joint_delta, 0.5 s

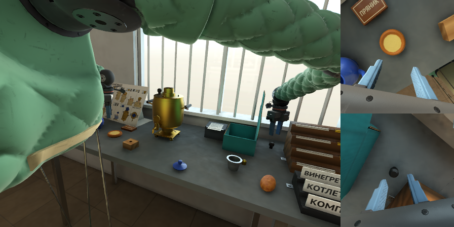R joints 78 53 -99 64 -89 71 145, 885 -610 91, -3 -2 -100, 72 -69 -1, 41. L joints 94 58 -122 129 73 -67 24, 553 254 142, 0 -1 -100, -77 -64 1, 59. Torso joints 788. Base. Camera -143 -465 437, 87 41 -28, 44 -90 3

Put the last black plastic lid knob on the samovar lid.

R484494497495493486546500 B500500500
